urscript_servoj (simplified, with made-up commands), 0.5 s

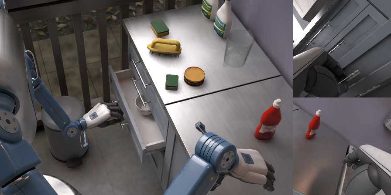R joints 39 55 -23 111 50 -86 30, 741 -417 631, 0 0 -100, 100 0 0, 136, tips 21 -15 175, 30 148 177, 6 149 178, -18 150 173, -40 147 146. L joints 1 28 -61 57 -92 -71 148, 535 351 29, 76 21 -62, -61 -14 -78, 0, tips 22 -58 176, 30 -74 177, 6 -78 178, -18 -85 172, -39 -76 155. Torso joints 444. Camera 268 -925 1748, 20 62 -76, 96 -26 4
right: servoj([0.6811, 0.9550, -0.3983, 1.9287, 0.8742, -1.5050, 0.5202])
right: rq_move(0)
right: set_thumb([0.021, -0.015, 0.175])
right: set_index([0.030, 0.148, 0.177])
right: set_middle([0.006, 0.149, 0.178])
right: set_ring([-0.018, 0.150, 0.173])
right: set_little([-0.040, 0.147, 0.146])
left: servoj([0.0155, 0.4865, -1.0613, 0.9940, -1.6129, -1.2362, 2.5831])
left: rq_move(255)
left: set_thumb([0.022, -0.058, 0.176])
left: set_index([0.030, -0.074, 0.177])
left: set_middle([0.006, -0.078, 0.178])
left: set_ring([-0.018, -0.085, 0.172])
left: set_little([-0.039, -0.076, 0.155])
set_torso([0.444])

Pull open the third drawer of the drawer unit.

right: servoj([0.6813, 0.9542, -0.3993, 1.9274, 0.8732, -1.5044, 0.5195])
left: servoj([-0.1561, 0.5270, -1.0798, 1.1025, -1.6574, -1.3834, 2.5808])
left: set_thumb([0.026, -0.088, 0.163])
left: set_index([0.029, -0.061, 0.171])
left: set_middle([0.007, -0.068, 0.173])
left: set_ring([-0.017, -0.080, 0.171])
